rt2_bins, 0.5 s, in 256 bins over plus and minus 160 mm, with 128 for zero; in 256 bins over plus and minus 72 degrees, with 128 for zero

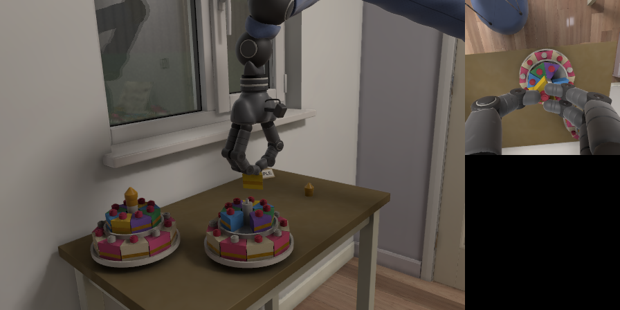R 739 -8 192, 1 2 -100, 62 78 2, 5, tips 0 -15 158, 15 12 160, -15 13 160. Base. Camera 595 790 441, 23 -94 -25, -97 -23 -4

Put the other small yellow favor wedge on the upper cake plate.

0 141 168 99 127 128 137 255 128 128 128 128 128 128 128 128 128 128 128 128
